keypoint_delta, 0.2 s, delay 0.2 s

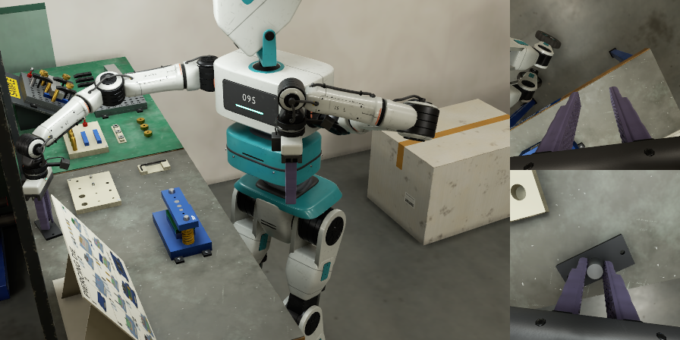R -641 1118 1618, 0 100 0, -1 0 -100, 24. L 70 858 1350, 0 100 0, -2 0 -100, 44. Base. Camera 1994, -1 51 86, 100 2 0

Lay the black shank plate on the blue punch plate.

R536469496500501477500501525 L500500500500500500500500500 B500500500
